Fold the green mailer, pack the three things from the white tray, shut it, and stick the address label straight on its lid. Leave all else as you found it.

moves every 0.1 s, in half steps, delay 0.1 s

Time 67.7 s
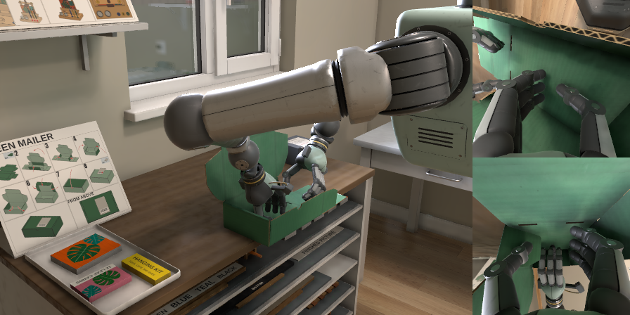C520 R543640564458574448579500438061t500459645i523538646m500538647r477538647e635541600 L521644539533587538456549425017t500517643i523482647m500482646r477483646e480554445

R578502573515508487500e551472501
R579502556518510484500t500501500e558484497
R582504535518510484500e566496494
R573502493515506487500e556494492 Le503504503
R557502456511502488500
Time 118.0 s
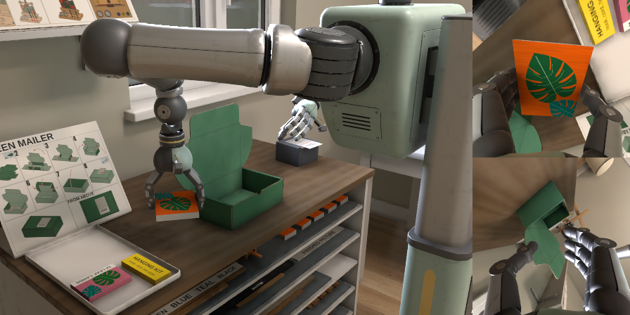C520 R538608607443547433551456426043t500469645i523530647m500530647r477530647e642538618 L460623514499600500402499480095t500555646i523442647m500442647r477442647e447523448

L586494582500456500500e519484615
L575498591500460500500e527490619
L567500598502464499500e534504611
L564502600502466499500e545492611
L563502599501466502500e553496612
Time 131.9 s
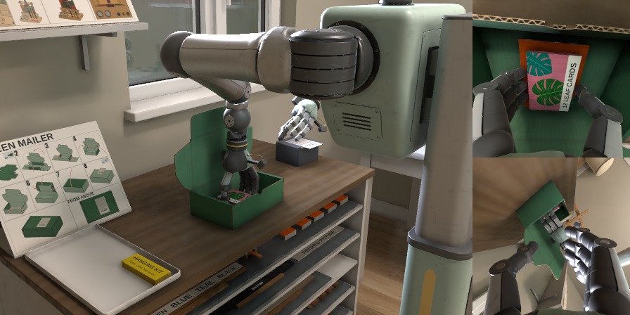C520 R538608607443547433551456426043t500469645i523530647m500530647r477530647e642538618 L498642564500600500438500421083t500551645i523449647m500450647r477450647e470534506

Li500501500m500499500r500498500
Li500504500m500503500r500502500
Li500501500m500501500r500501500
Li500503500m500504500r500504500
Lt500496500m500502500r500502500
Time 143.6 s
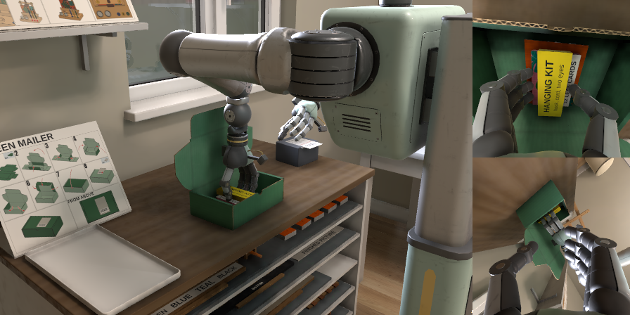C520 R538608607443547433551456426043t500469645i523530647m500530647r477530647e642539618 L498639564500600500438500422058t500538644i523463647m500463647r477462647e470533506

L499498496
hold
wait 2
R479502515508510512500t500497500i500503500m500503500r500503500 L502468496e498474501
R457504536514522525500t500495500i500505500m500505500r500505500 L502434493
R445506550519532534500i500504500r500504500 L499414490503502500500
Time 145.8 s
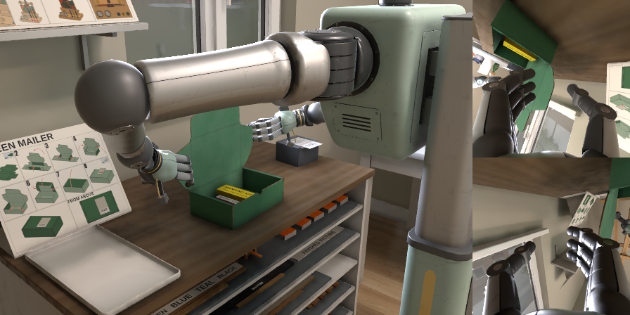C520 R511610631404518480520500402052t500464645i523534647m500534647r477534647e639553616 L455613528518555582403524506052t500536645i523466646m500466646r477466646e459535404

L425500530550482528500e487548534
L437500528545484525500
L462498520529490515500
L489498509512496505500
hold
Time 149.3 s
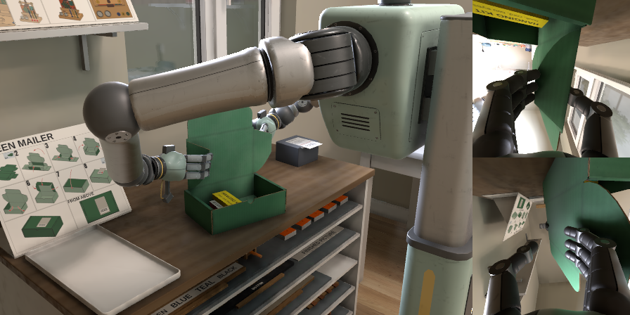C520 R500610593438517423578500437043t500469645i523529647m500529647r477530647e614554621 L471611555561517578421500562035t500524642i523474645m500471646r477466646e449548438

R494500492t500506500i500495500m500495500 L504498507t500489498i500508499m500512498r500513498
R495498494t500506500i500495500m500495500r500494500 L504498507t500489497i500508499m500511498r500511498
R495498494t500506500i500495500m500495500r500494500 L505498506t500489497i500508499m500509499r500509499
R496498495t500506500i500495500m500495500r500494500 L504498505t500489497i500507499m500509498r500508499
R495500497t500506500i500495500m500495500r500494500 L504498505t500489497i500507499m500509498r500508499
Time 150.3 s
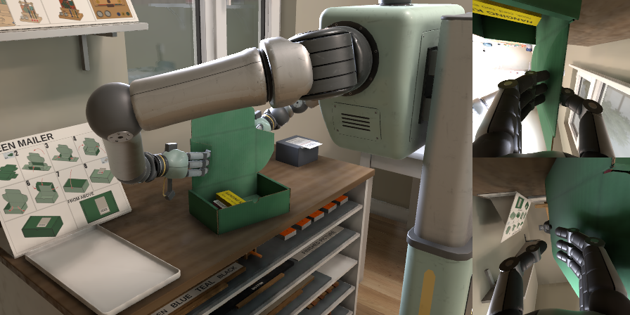C520 R497610591439517423578500438014t500484645i523515647m500515647r477515647e610555621 L472611558561517577422500562006t500510641i523489644m500487645r477484645e449549441

R499498498t500503500i500497500m500498500r500496500 Lt500484493i500511496m500513495r500510497
Rt500503501i500496501m500497501r500496501 Lt500483492i500512495m500514495
Rt500502502i500496501m500497501r500496501
Rt500503501i500495500m500496500r500495500 Li500512495r500510497
Rt500505500i500494500m500495500r500494499
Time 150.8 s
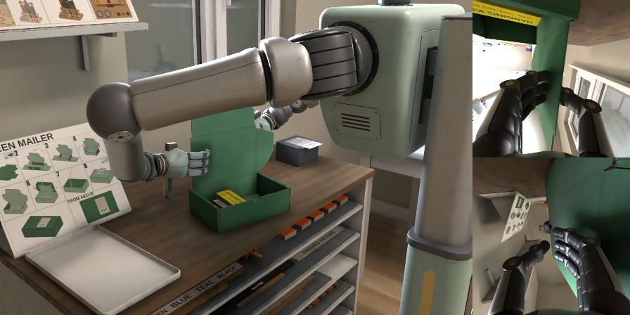C520 R496610591439517423578500438005t500489645i523510647m500512647r477510647e609555620 L472611559561517577422500562005t500510642i523490645m500487646r477485645e449549442

Rt500505500i500495500m500495500
Ri500496500m500495500
Rt500505498i500497499m500497499r500497499 Lt500482491i500513494m500514494
Rt500515492i500492496m500492496r500492497
Rt500508496i500496498m500495498r500496499
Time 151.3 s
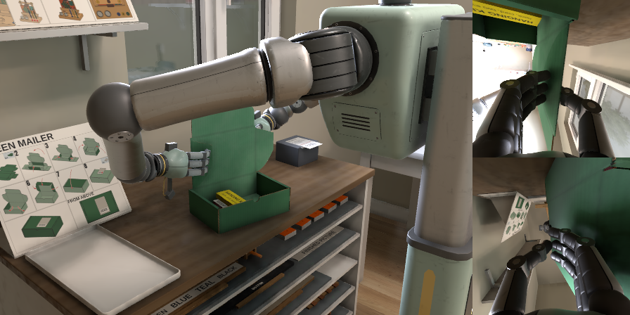C520 R496610591439517423578500438000t500494645i523504647m500508647r477504646e609555620 L472611559561517577422500562005t500510642i523490644m500488646r477486645e449549442

Rt500503499i500499500m500497499r500499500
Rt500501500i500502501r500502501
Rt500500499i500502501m500496499r500502501
R503496500t500501499m500497499 L503498497
hold
Rm500497498
hold
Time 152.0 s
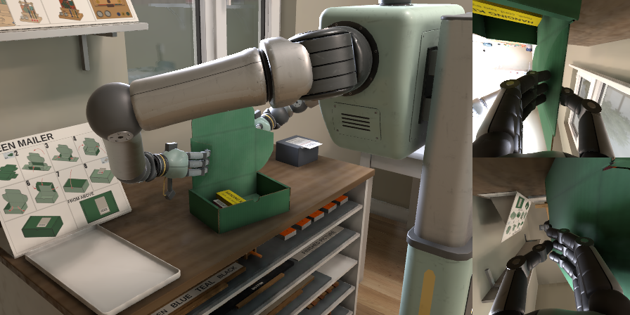C520 R497610591439517423578500438000t500494644i523502646m500509647r477502646e609555621 L472611559561517577422500562004t500510642i523490644m500488646r477486645e449549442

hold
R521498516t500501499i500502500m500498499r500502500 Lt500482492i500514493
R543498535t500501500i500502501m500497500
R556500547500506500500t500495501i500507501m500501500r500507501
R560500549500512500500t500490501i500511501m500505500r500511501
R564498548500524500500t500487500i500513500m500508499r500513500e579490494
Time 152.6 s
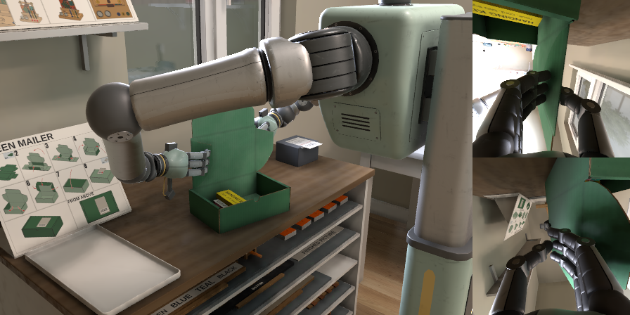C520 R504610598437518424577500436000t500494645i523504646m500509647r477504646e615553621 L472611559561517577422500562004t500510643i523491644m500488646r477486645e449549442

R566498546500538500500t500486500i500513500m500511500r500513500e596490486
R566498544500548500500t500487500i500513500m500512500r500513500 Li500515493m500514494
R566498541500554500500t500487500i500513500m500512500r500513500
R559498529501554502500t500487500i500513500m500512500r500513500
R550498513500554503500t500488500i500512500m500512500r500512500
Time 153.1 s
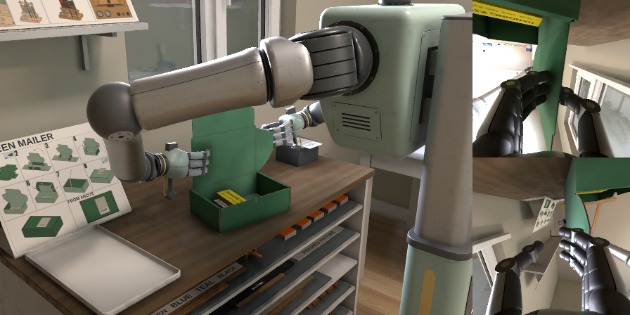C520 R521610611414518452549500413029t500476645i523523646m500523647r477523646e642549616 L472611559561517577422500562004t500510643i523491644m500489645r477486645e449549442

R541500496498556501500t500491500i500508500
R536498487500556500500
R534500484500554500500m500502500
R528500487500546500500
R516500491500528500500
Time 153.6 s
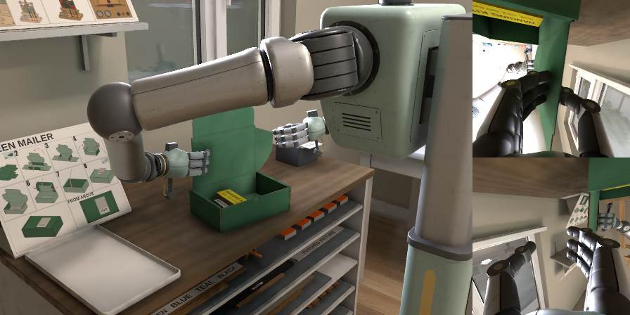C520 R532610612402517500500500400052t500465645i523534646m500534647r477534646e657544609 L472611559561517577422501562004t500510643i523492644m500489645r477487645e449549442

hold
R502500499 Lt500481491i500515492m500513495
hold
R499498496
R484498485501498502500
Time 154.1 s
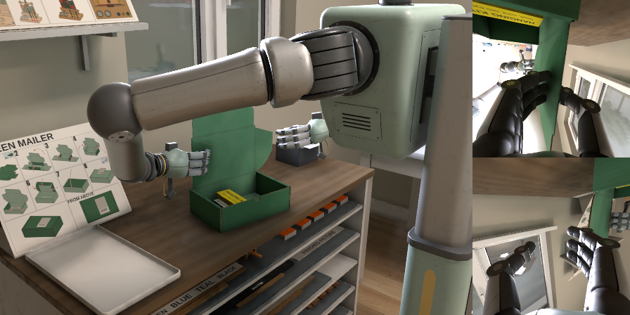C520 R534610612402518512488500401052t500464645i523534646m500534647r477534646e658545608 L472611559561517577422501562004t500510644i523492644m500489646r477487645e449549442

R472496474501496502500
R477498473500498500500
R486498478
R494498481500504500500
R499498483500506500500
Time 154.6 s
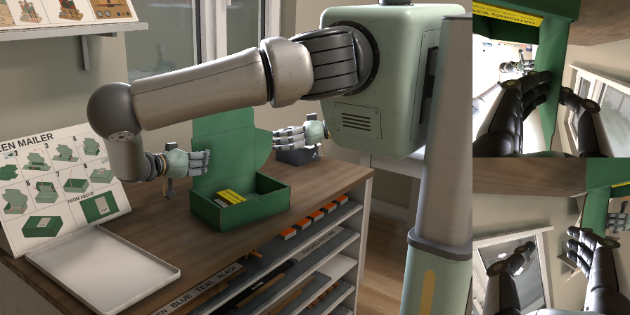C520 R529610607402517511489500401052t500464645i523534646m500534647r477534646e655548609 L472611559561517577422501562004t500510644i523492644m500489646r477487645e449549442

R503500479500508500500
R506500474500512500500 Li500516492m500514494r500509497
R507500465500514500500
R505500456500514500500r500504501e481530503
R498500452502512499500r500506501
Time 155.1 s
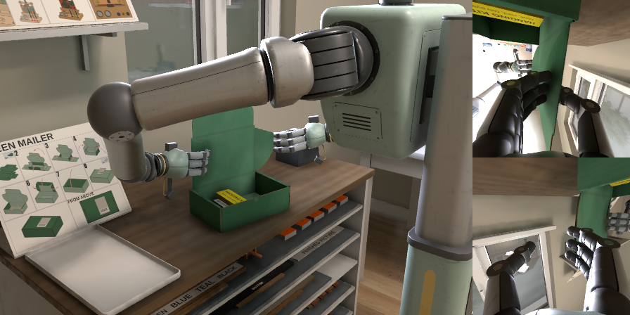C520 R530610601403517520480500402051t500464645i523534646m500533647r477531646e654552609 L472611559561517577422500562003t500510644i523492644m500489646r477487645e449549442

R491500452502510499500m500502500r500507502
R485500455m500503500
R482500460m500501500r500508502 Lr500507498
R486498475
hold
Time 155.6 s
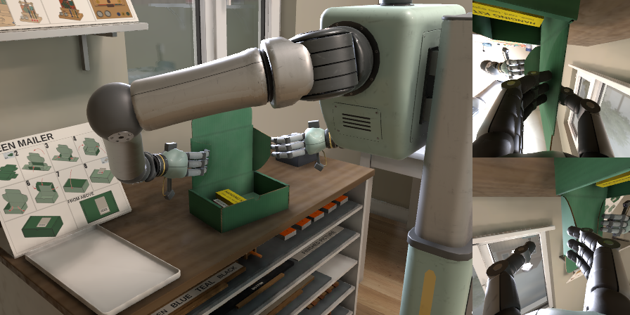C520 R528611590405517526473500404053t500464645i523534646m500535646r477534647e649562609 L471611558561517577421501562003t500510644i523492644m500490646r477487645e449549442

Rr500504500
hold
R497498500500498500500r500502499
R481498506500488500500
R464496513500474500500r500501499
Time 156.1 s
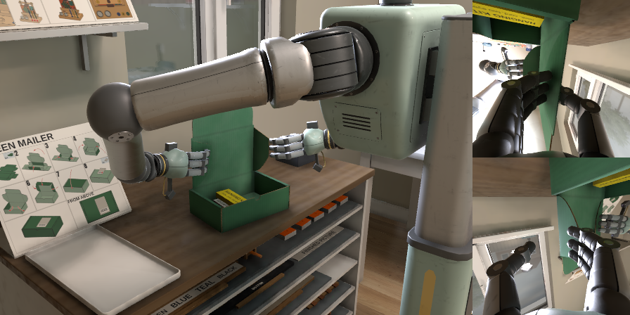C520 R527610589405517526474500403053t500464645i523534646m500535647r477537647e648562609 L472611559561517577421501562003t500511644i523493644m500490646r477487646e449549442

R459496517500464500500r500501500
R464498513500458500500r500501500
R470500507500456500500
R473498505500454500500r500501501
R473498505500454500500r500501501
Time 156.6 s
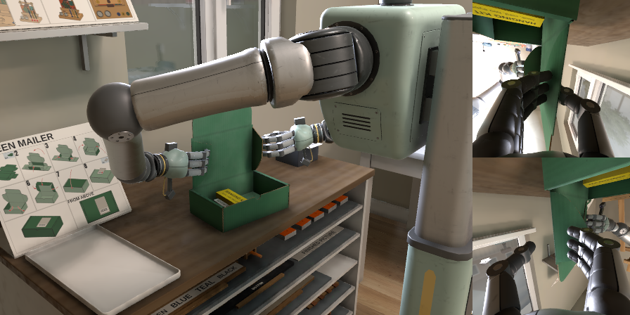C520 R518610592402517494507500400053t500464645i523534646m500535647r477535646e648554612 L472611559561517577421501562003t500511644i523493643m500490646r477487646e449549442

R473498502499454498500t500501500i500499500m500498500r500500501
R473498499502456499500t500503499m500499500 Li500516491
R473498499502456499500t500507499i500497500m500497500r500497500
R471498496500454500500t500513497i500494499m500494499r500494499e427504523
R471498496500456500500t500516497i500491499m500491499r500491499
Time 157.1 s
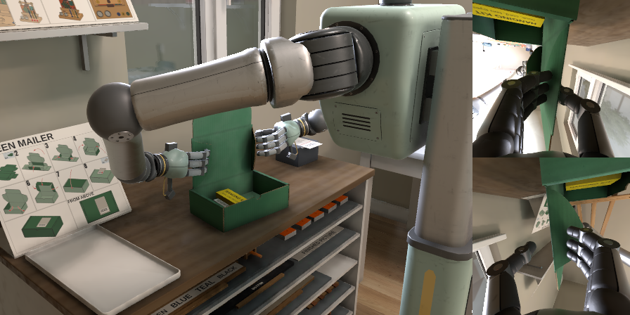C520 R511610592413517453547500412049t500466645i523533646m500533647r477534646e638553616 L472611559561517577421501562003t500511644i523493643m500490646r477487646e449549442

R474498494500464500500t500522494i500487498m500487498r500487498
R477496491501474502500t500513497i500492499m500492499r500491499
R481496490503482500500t500503500i500498500m500498500r500496500
R482498491503488500500t500491505i500502502m500502502r500503502
R485500492500494500500t500492505i500503502m500503502r500503502
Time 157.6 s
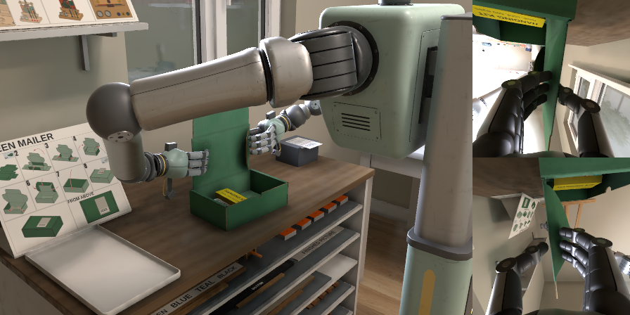C520 R505610591431517430571500430018t500486640i523522645m500522645r477524645e622553620 L472611559561517577421501562003t500510644i523493643m500490646r477488646e449549442

R488500492500496500500t500498502i500500501m500500501r500499501
R489500493t500503499m500498499
R490498495t500505499i500497499m500496499r500496499
R492498494i500497499r500496499
R493498495501500502500
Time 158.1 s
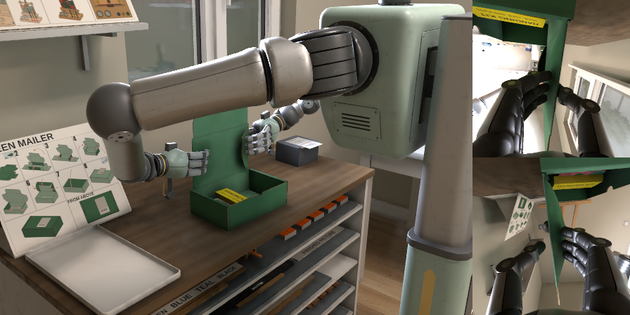C520 R502610591434517427574499433024t500482644i523523646m500523646r477526647e618554621 L472611559561517577421501562002t500510644i523493643m500490646r477488646e449549442

R493500495t500502500i500498500m500497500r500497500
R493500495
Rt500502500i500498500m500497500r500497500
R496498495t500503499i500497500m500497500r500496500
Rt500504499m500496500
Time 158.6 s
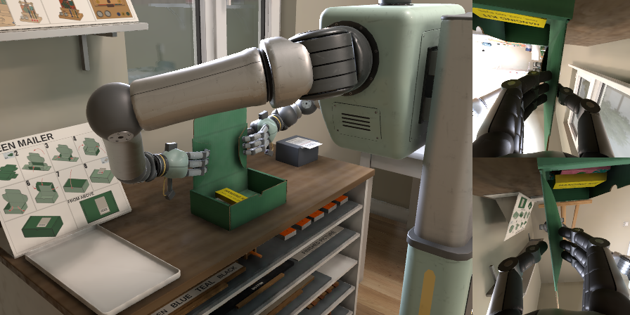C520 R501610590434517427574500433018t500485644i523520646m500521646r477523646e616554621 L472611559561517577421501562002t500510644i523493643m500490646r477488646e449549442

Rt500505498i500497499m500496499r500496499
Rt500505498i500497499m500495499r500496499
Rt500505498i500496499r500495499
Rt500505498m500495499
Rt500505498r500496499 Li500517491m500512495
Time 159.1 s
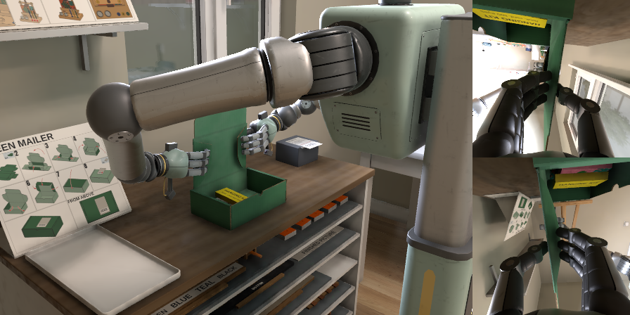C520 R500610590434517427574500433010t500489642i523516645m500517646r477519646e616554621 L472611559561517577421501562002t500510644i523493643m500490646r477488646e449549442

Rt500506498i500497500m500495499r500496499
Rt500507498i500497499r500496499
Rt500507498i500496499m500495499r500495499
Rt500507498i500496499m500495499r500495499
R502498499t500508497i500495499m500493498r500494499 Lt500484493i500516491m500511495r500506498
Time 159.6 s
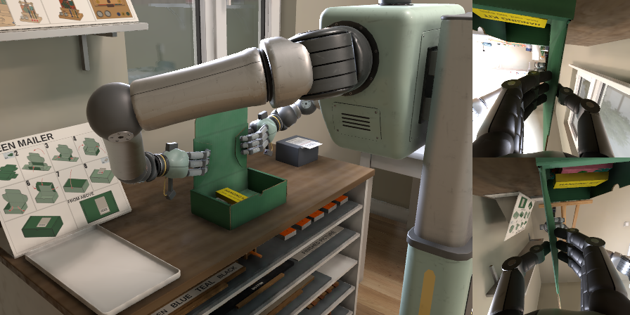C520 R500610590434517427574500433004t500493642i523513645m500515646r477516645e616554621 L472611559561517577421501562002t500510644i523493643m500490646r477487646e449549442

R503498500t500509497i500494499 L499498496501504502500t500489496i500511494m500509496r500503499
R504498499t500510495i500494498m500492497r500493498 L499498496501506502500t500493498i500508497m500506498r500502500
R507498499500502500500i500494498 L499500493500506500500t500497499i500503499m500502499r500501500
R508498501t500506498i500496499m500495499r500495499 L499500493498506501500t500499499i500501500m500499500r500501500
R508498501500502500500t500502500i500499500m500498500r500499500 L501500492498506501500t500499499i500500499r500500499
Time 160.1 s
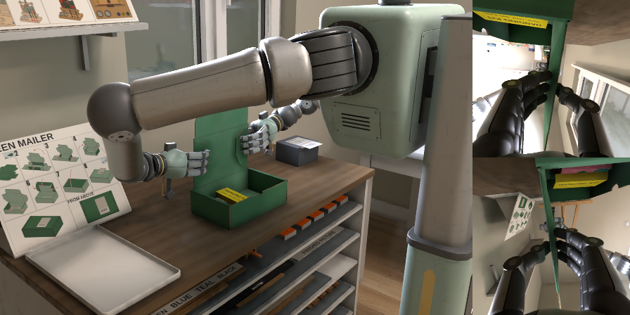C520 R501610590434517427574500433003t500493642i523512645m500514646r477516646e617554621 L472611558564517575424500565004t500511645i523493644m500490646r477487646e449549443

R510498502t500499500i500501500m500501500r500501500 L499500490500504500500t500498499i500501500m500501500r500501500
R510500502500502500500 L498500491500504500500i500501500m500501500r500500499
R510500502t500502499i500499500m500499500r500499500 L498498491500504500500t500498499i500499500m500499500r500499500
R511498504t500502499i500499500m500499500 L499498490t500502498i500495499m500495499r500495499
R511498504t500501499i500501500m500501500r500500499 L498498488t500500498i500497500m500498500r500498500
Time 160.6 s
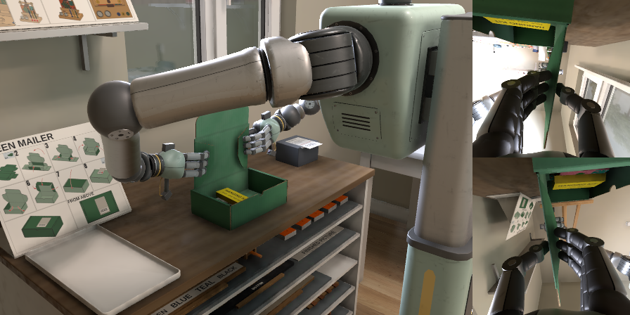C520 R503610591433517428573500432008t500490643i523513646m500516646r477518647e619554620 L471611557567517572427500568008t500514645i523491644m500488646r477485646e449549444

R513498502t500497499i500506500m500505499r500504499 L498498486t500503498i500495500m500495499r500496499
R514498504i500503500m500502499r500501499 L498498486t500502499i500497501m500497500r500498500
R516498507500502500500t500494499i500504500m500504499r500503499 L493498482500498500500t500507499i500492502m500495500r500494500
R518500511500504500500t500494500m500502500 L485500476500494500500m500497501
R527498519500508500500t500490500i500505500m500505500r500505499 L473500465500486500500t500509500i500491502m500494501r500492500
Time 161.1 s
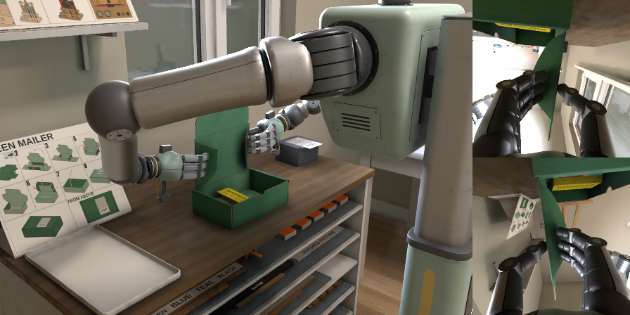C520 R506610593432517429572500431017t500485643i523517646m500519646r477522646e622553620 L470611553566517573426500567020t500520644i523484645m500482646r477478646e449548441

R536498530500514500500t500490501m500503501r500504500 L462498459501482502500t500505501m500496501r500497500
R537498537500516500500t500490501i500507501m500506501r500507501 L467494468501486502500t500506501i500492501m500493500r500496500e502490469
R531498534500514500500t500495501r500504501 L480490483500492503500t500507501i500490500m500492500r500495500
R525498529497512500500t500494501i500508501m500507500r500505501 L485486492498496507500t500509501i500489500m500489500r500491500
R524496519495510497500t500493501i500509500m500509500r500507500 L488476495496500511500t500509500i500491500m500491500
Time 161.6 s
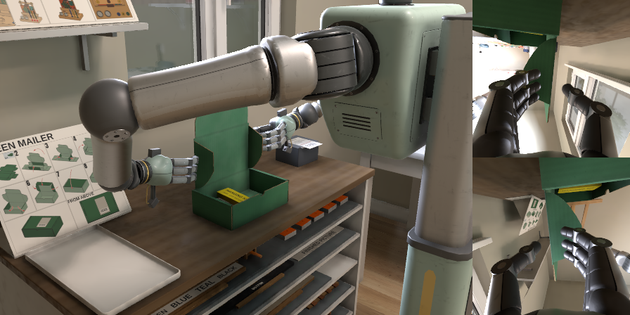C520 R514610601424517437563500423034t500474644i523525647m500526647r477529646e632552619 L462610546557519580419499558037t500529645i523472647m500473647r477471646e450546431

R533492511486512493500t500490501i500511500m500511500r500510500 L485448495492504525500t500506500i500495500r500496500e497444481
R546488508481518490500t500488500i500512500m500512500r500512500 L480416496490506540500e501424467
R567484508471528485500t500487500i500512500m500512500r500512500 L482394500486504554500e507416462
R586478511463534481500t500487500i500512500m500512500r500512500 L487386506482502560500e509414474
R593476513459536480500t500487500i500512500m500512500r500512500 L500390518481498561500
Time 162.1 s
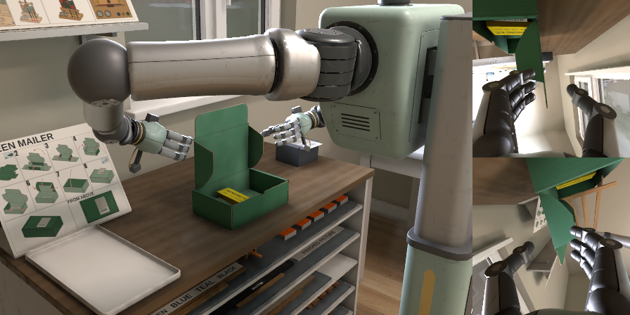C520 R527608605415515450547478414063t500460645i523540647m500541647r477543647e645548615 L457592546548544576424477561051t500535645i523466646m500466647r477466646e450529423

R588478514459536480500t500487500i500512500m500512500r500512500 L513398536480490559500
R578482512463532481500t500487500i500512500m500512500r500512500 L524410553481482558500
R566484510469528485500t500487500i500512500m500512500r500512500 L533420564484476558500e508398580
R539490506481516490500t500486500i500512500m500512500r500512500 L541436570484474555500e520382617
Rt500488500i500512500m500512500r500511500 L545452575484472553500e538380649
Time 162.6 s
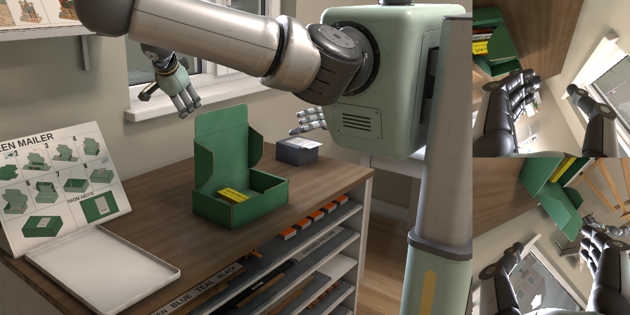C520 R547602609406517471515444418099t500442645i523558647m500559647r477561647e665534605 L461567558504572570436448557052t500536645i523466646m500466647r477466646e452505431

Rt500491499i500508499 L546474576488472547500e553398667
Rt500493499i500503499m500503499 L548490575490472540500e571420676
R500498497t500497500m500499500r500499500 L547498573491472536500e592440679
Rt500498500r500498500 L546500569492474533500
Rr500498500 L542502559493476529500
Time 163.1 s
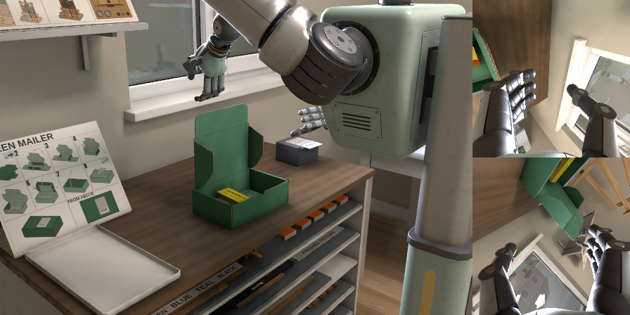C520 R548603610406518471514443419119t500431645i523567647m500568647r477569647e666533604 L473563579458572556447431549052t500536645i523466646m500466647r477466646e469480475

L527502532496486517500
hold
hold
hold
hold
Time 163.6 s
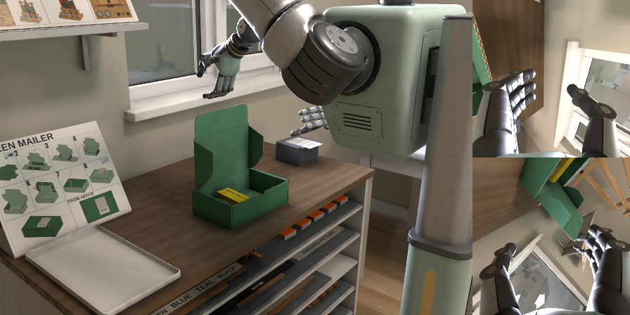C520 R548602609406518471514444419119t500431645i523567646m500567647r477568647e666533604 L477563585447568550450427547052t500536645i523466646m500466647r477466646e483477494

hold
R503500500 L504500502
R502500499
hold
L500498494
